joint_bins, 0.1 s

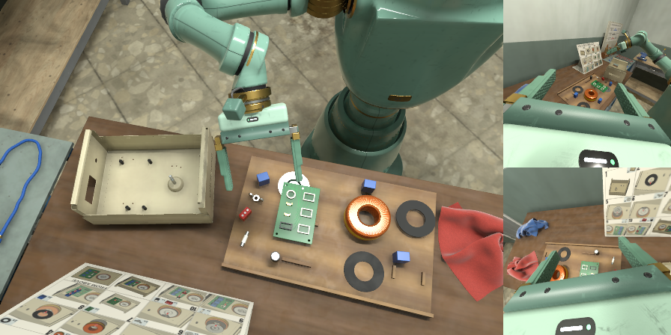R joints 88 80 -55 121 -124 78 14, 525 -342 309, 76 20 -62, 18 -98 -11, 110. L joints 45 41 23 129 -106 100 -38, 404 242 403, 49 -86 -13, -87 -48 -6, 110. Torso joints 301. Camera 755 -316 892, -39 -8 -92, -9 99 -4

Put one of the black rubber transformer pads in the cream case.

133 108 115 121 127 131 129 255 128 128 128 128 128 128 129 255 128
